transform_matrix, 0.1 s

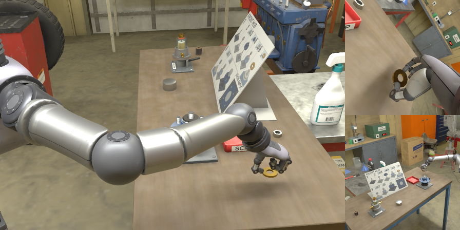R 497 -499 54, -1 1 -100, 83 -56 -1, 20, tips 14 16 91, 14 60 92, 5 38 53, -9 36 46. Base. Camera -87 -842 619, 54 66 -52, 77 -64 -3
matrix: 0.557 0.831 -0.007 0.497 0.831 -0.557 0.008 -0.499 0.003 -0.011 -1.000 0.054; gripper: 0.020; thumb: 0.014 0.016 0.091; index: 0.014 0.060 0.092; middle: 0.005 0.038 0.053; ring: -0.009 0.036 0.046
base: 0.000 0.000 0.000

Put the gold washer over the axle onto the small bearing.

matrix: 0.557 0.830 -0.009 0.491 0.831 -0.557 0.008 -0.450 0.001 -0.012 -1.000 0.098; gripper: 0.005; thumb: 0.013 0.024 0.089; index: 0.015 0.052 0.089
